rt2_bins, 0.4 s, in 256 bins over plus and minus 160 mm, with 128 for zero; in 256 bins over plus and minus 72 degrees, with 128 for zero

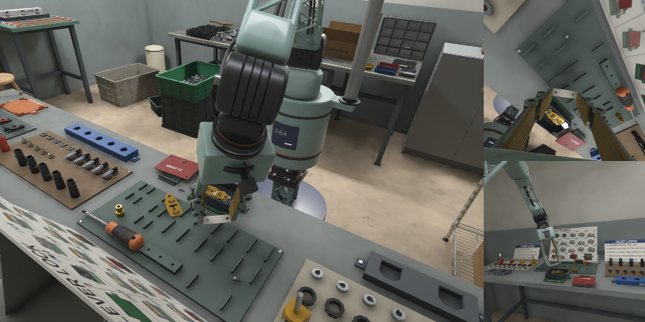R 844 137 917, -14 -27 -95, 72 -69 9, 65. Base. Camera 1242 420 1386, -72 -41 -56, -52 85 5

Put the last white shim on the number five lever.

0 97 107 133 136 124 92 168 128 128 128
